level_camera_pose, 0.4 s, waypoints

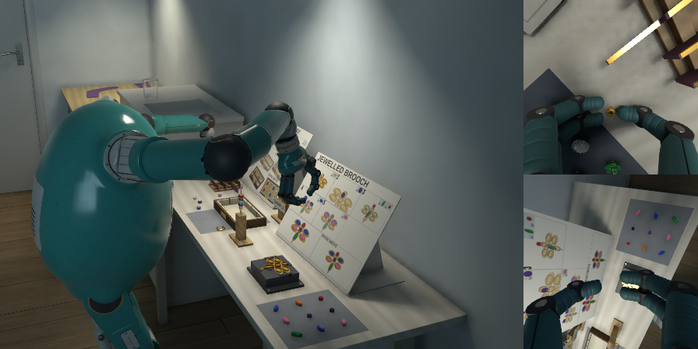R 122 577 1408, 33 94 6, -70 29 -65, 22, tips 0 -20 130, 12 19 131, -12 19 130. L -212 847 2286, 0 100 0, -28 0 -96, 16, tips 0 17 129, 12 -16 130, -12 -16 130. Base. Camera 846, 1 34 94, 100 -2 0
R531644602533594506430529435022t500500500i500500500m500500500 L447712821500600500472500404016t500500500i500500500m500500500 B500500500

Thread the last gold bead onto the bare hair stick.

Ri500499500 L447713821500600500471500404009t500496501i500504501m500504501
